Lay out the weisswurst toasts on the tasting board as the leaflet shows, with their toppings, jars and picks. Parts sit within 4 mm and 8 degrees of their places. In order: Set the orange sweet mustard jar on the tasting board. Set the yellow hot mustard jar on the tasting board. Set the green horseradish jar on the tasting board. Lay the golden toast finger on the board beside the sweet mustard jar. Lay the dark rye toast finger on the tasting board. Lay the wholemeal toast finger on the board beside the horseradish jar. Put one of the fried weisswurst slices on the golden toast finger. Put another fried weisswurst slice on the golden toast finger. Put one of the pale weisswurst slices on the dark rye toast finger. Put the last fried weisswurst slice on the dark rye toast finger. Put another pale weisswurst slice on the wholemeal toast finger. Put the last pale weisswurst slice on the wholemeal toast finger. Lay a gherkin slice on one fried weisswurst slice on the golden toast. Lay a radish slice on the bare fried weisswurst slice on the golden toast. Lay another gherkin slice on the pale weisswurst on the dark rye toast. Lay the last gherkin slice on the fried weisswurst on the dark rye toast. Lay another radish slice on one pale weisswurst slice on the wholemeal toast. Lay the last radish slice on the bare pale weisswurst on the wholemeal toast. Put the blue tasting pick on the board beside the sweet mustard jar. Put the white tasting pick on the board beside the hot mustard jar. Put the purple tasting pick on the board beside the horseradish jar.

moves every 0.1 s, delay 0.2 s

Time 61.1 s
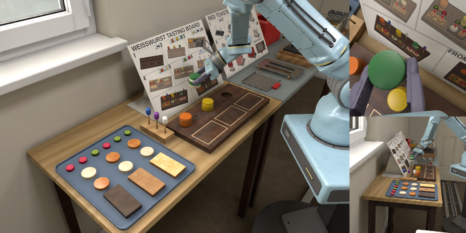C535 R522628503423564502502499600043e549532454

R547515526
R543523524e505524547
R537531521e503532547
R524533514e501532538
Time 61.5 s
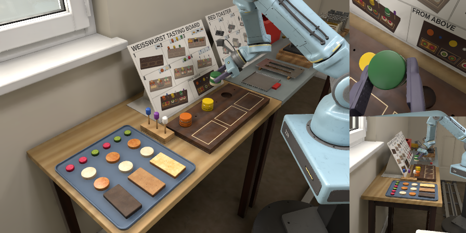C535 R542634514423564502502499600043e552539474

R512529507
R504519502
R501508500
hold
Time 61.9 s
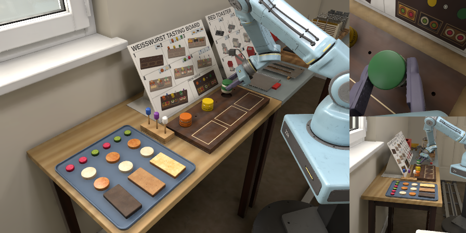C535 R551647519423564502502499600043e552550486

hold
hold
R500501500
R500504500
R500505501
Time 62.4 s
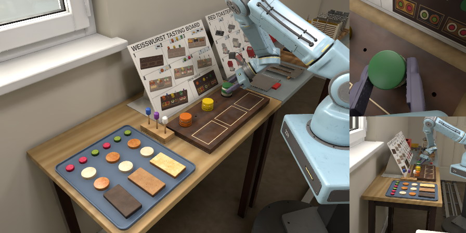C535 R551648519423564502502499600043e552551486

R501505501
R501506500
R500506499
R500505500
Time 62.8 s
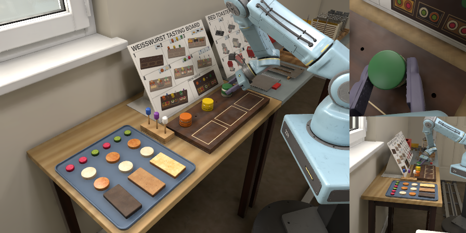C535 R552650519423564502502499600043e551553487

R500503500
hold
hold
R500500500500500500520
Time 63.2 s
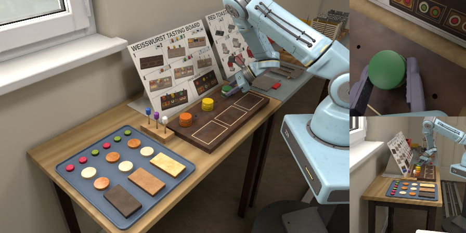C535 R552652519423564502502499600043e551554488

hold
hold
hold
R500499500
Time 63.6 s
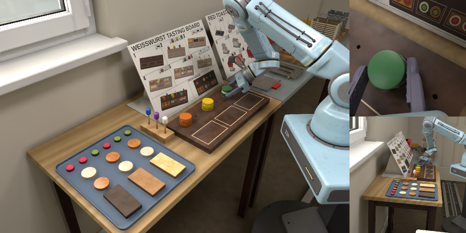C535 R552652519423564502502499600063e551554488

R500491501
R500482501
R503479497496503499500
R504481491492507498500
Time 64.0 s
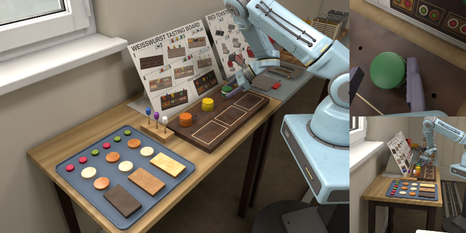C535 R552648520423564502502499600063e552551487

R497484481485513496500
R487487473479519494500
R480491468476523493500
R478495467476524492500e496477457
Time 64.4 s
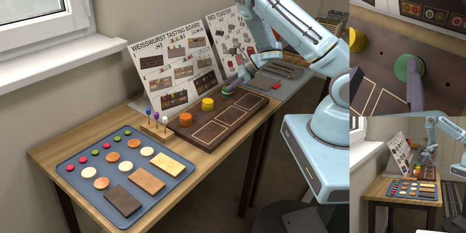C535 R550641512427568502521519596063e553540477

R477497466477525492500e498480458
R477498465478525493500e501480461
R478499465478526493500
R477500464479527493500
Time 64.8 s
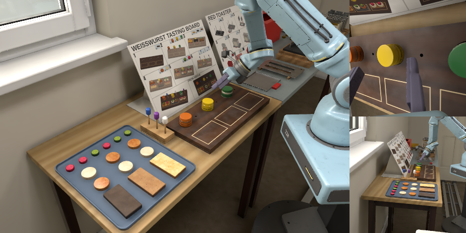C535 R540639498436577502556545570063e552530459

R478501464480527493500
R479502464481528493500
R480503464482528493500
R479503462482529492500
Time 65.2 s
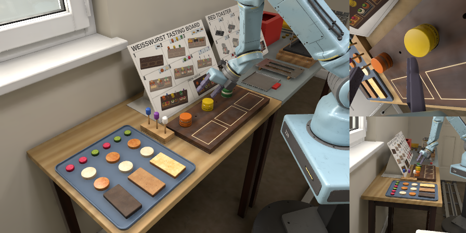C535 R530640482445584502581553525063e555523446

R479503463483530492500
R479503463484531493500
R480504463485531493500
R480504464486530493500
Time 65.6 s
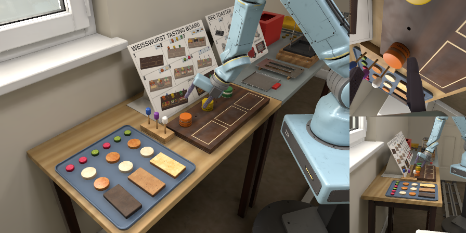C535 R521641466455589502586543473063e558519439

R480503463487531493500
R480503464488532492500
R480504463488532492500
R480504465490532493500
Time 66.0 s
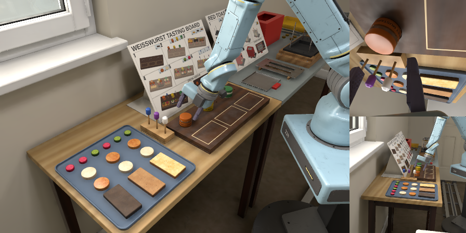C535 R512643450466594501566525429063e559519441

R480504463491532493500
R481504463491532492500
R481505465492533492500
R481505465494533493500e484514482
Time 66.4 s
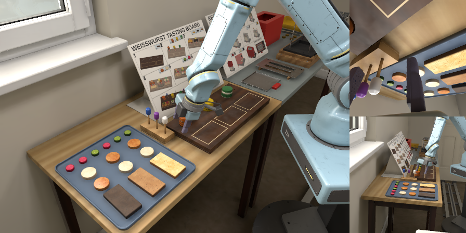C535 R503644434477597501526507404063e554523439

R481505465495533493500e485515479
R481506468495533492500
R482508467496533492500
R483509468498533493500
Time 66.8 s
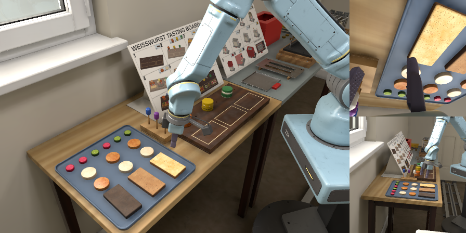C535 R495647419489599500476498403063e547530430

R486511474499527494500
R490513481499519495500
R494509491499510498500
R498503497500503500500
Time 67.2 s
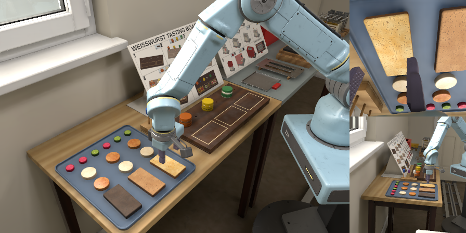C535 R488651408499600500439499421063e541539420

hold
hold
R499507501
R499513501
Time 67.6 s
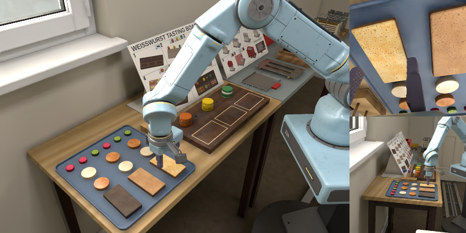C535 R488652407499600500437499423063e541540419

R499515502
R500512502
R501507501
hold
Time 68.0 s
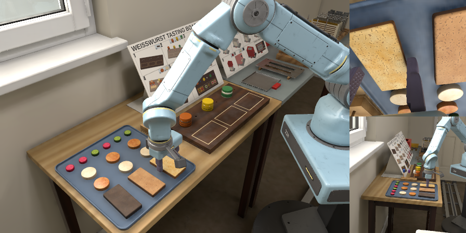C535 R488658408499600500437499422063e538543419

hold
hold
R500500500500500500487
hold
hold
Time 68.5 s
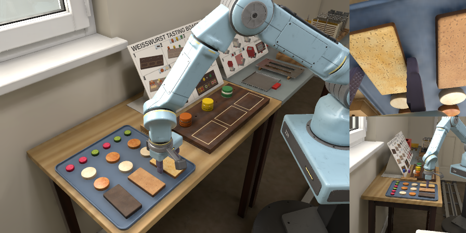C535 R488658408499600500437499423063e538543419

hold
R500500500500500500495
hold
R500498500
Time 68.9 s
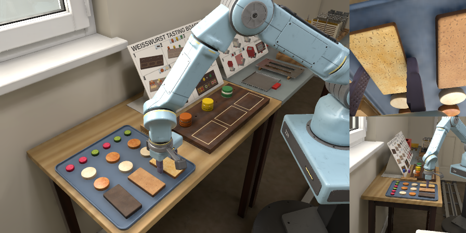C535 R488658408499600500437499423052e538543419

R501491502500502500509
R503483505500505500490
R510478513500513500509
R517479523500523500500
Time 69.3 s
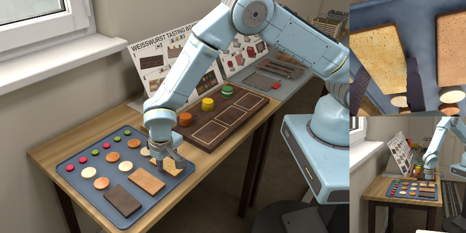C535 R488656409499600500435499424051e540540419

R522484530500530500500
R524490533500532499507
R526493535500532499500
R527495537500533500500
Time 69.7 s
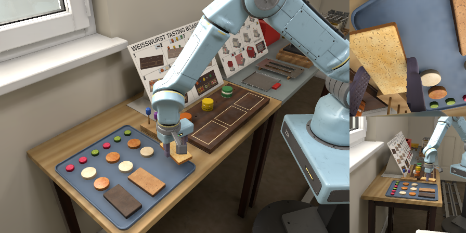C535 R496648419499600500412499452052e547531422

R527497537500533500500
R526498536500533500508
R526498536500533500500
R527499536500533499500
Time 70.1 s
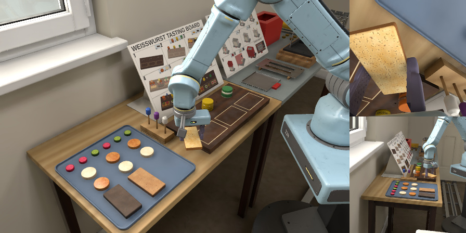C535 R508646435499600500400499500051e552525427

R526502535500532499500
R524507532500531500500
R518513524500524500500e496504519
R512517517500517500500e492509517
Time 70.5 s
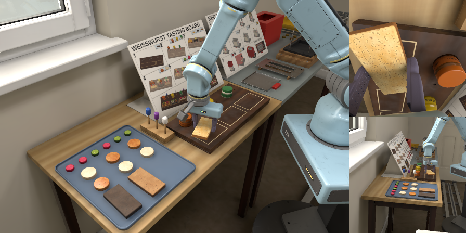C535 R519646450500600500412499547051e554523434

R506517509500509500500e491510512
R503513503500503500500e493508507
Re496504503
R500502500
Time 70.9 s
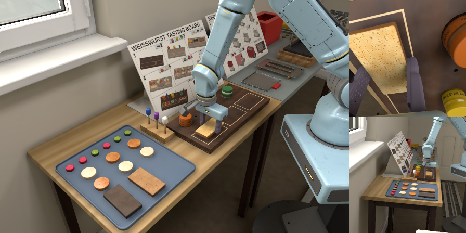C535 R524653456499600500424500565051e550527440

hold
hold
R500500500500500500511
hold
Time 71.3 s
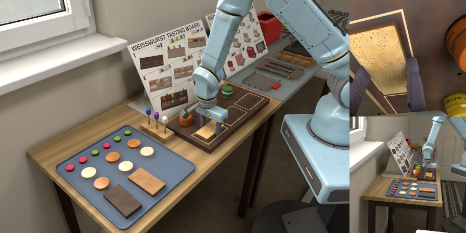C535 R524654456499600500424499565051e550527440

hold
hold
R499498500
R498490499
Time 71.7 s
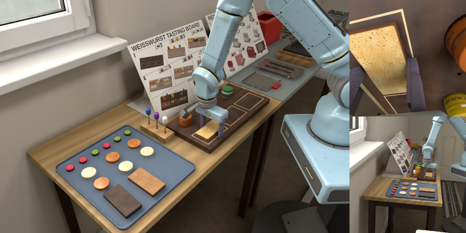C535 R524654456499600500424499565062e550527440

R495481496500498500500
R488478486500492500500
R479479475500485500500
R472485466501481500500
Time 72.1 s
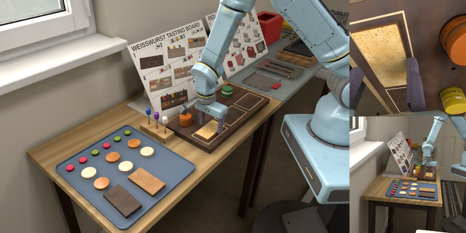C535 R521647454499600500421500561062e553523435

R469492461500479500500
R468498458500478500500
R467500458500478500500
R467501457500478500500e490513483
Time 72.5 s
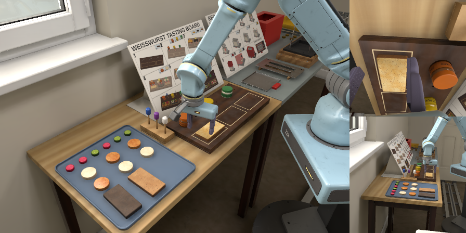C535 R508643438500600500406499535062e553524424

R467502458500479500500
R466502458500479501500
R467503457500479501500
R466503457500479500500
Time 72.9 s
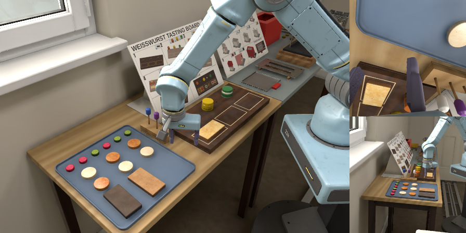C535 R494643419499600500400499503062e548531416

R466503458500479500500
R467504458499479500500
R467504458499479500500
R467505457500478501500
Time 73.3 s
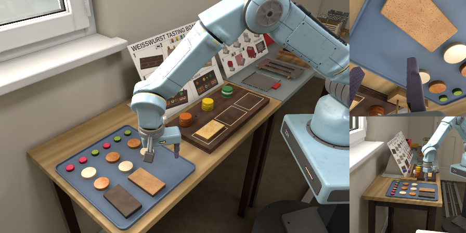C535 R479645401500600500404500471062e541542409

R468506458500478501500
R468507460500478500500
R470509464500480500500
R478512472499485501500
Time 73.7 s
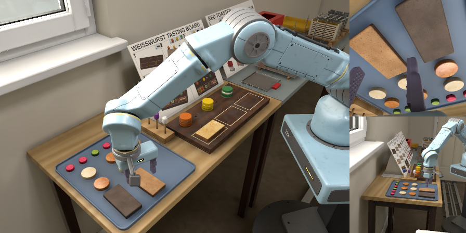C535 R465647383500600500419500442062e535558402

R485514482499489501500
R492510491
R497504496
R500500499500500501500
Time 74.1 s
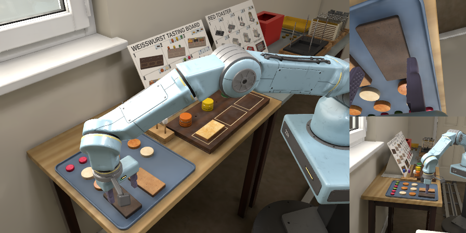C535 R458652374500600500430500429062e531573398

hold
hold
R500506499
R500512497
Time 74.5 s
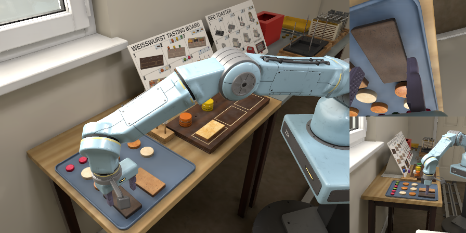C535 R458652374499600500430499429062e531573398

R501513498
R501509500
R501506501
hold
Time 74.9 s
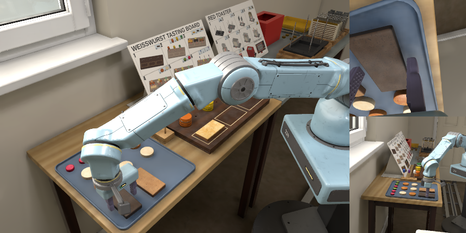C535 R458657373499600500430499429062e531575397

hold
hold
R500500500500500500488
hold
hold
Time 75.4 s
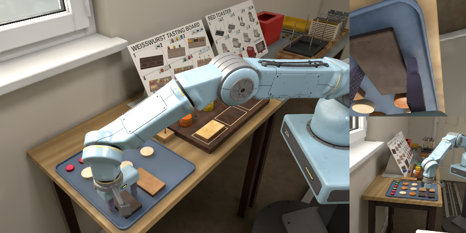C535 R458657373499600500430499429062e530576397

hold
R500500500500500500495
hold
R500495501
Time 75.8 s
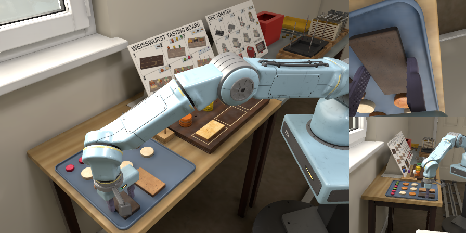C535 R458657373499600500430499429052e530576397

R502486503500501500490
R508479511500505500500
R517479521500509500510
R524481530500513499500
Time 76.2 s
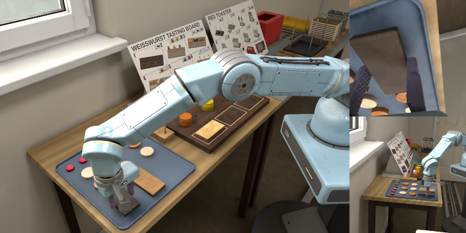C535 R460652375499600500428499431050e532569398

R529486536500515499490
R531490540500516500490
R533493541500516500500
R523496528500511499500
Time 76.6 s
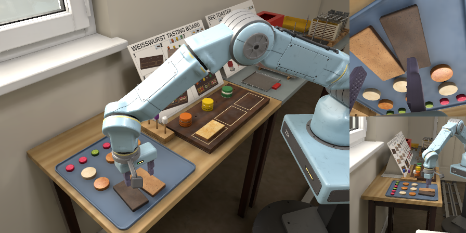C535 R471646390499600500415499448051e538549405

R509499511501505499500
hold
hold
hold
